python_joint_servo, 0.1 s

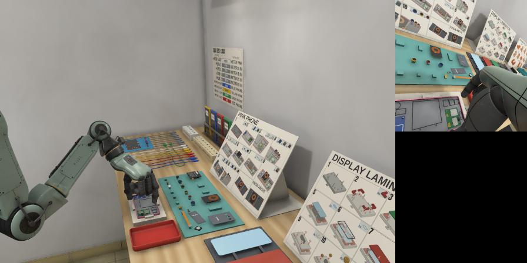R joints -59 1 122 -41 -110 62, 387 271 69, 3 -1 -100, 93 -38 3, 53, tips 20 6 149, 20 103 150, 8 53 89, -13 48 80. Torso joints 635. Camera 619 -724 603, -3 96 -29, 100 1 -5
arm.servo_j([-1.035, 0.016, 2.123, -0.719, -1.923, 1.088])
arm.gripper.move(0.053)
arm.move_thumb(0.020, 0.006, 0.149)
arm.move_index(0.020, 0.103, 0.150)
arm.move_middle(0.008, 0.053, 0.089)
arm.move_ring(-0.013, 0.048, 0.080)
torso.move(0.635)

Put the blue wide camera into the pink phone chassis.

arm.servo_j([-1.035, 0.058, 2.077, -0.702, -1.891, 1.056])
arm.gripper.move(0.039)
arm.move_thumb(0.020, 0.016, 0.140)
arm.move_index(0.020, 0.093, 0.137)
